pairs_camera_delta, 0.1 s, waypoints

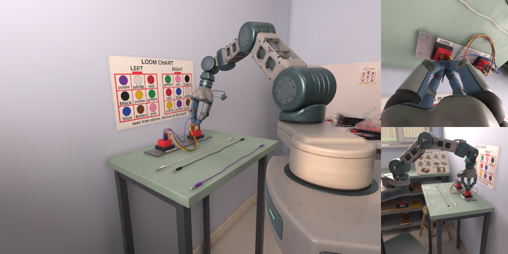R 29 -29 956, -24 97 9, -88 -18 -45, 0, tips 0 -8 159, 11 0 160, 0 11 160, -11 0 160. Base. Camera 1120, -4 -98 -22

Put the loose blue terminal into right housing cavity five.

position x=+0 y=+4 z=-1 rotation rx=-0.3 ry=-0.4 rz=+0.0 grip=+11 thumb thumb_x=+0 thumb_y=-11 thumb_z=-1 index index_x=+8 index_y=+0 index_z=-3 middle middle_x=+0 middle_y=+8 middle_z=-3 ring ring_x=-8 ring_y=+0 ring_z=-3 | base forward=+0 left=+0 turn_left=+0.0
